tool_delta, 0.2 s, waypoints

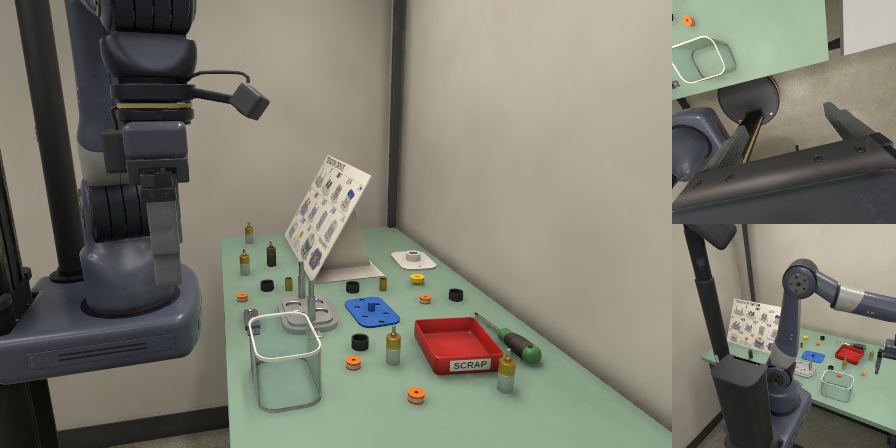R -159 144 430, 0 100 0, 30 0 -96, 110. Base. Camera 1276, 0 27 96, 100 0 0

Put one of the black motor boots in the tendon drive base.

R501500500 B513512474
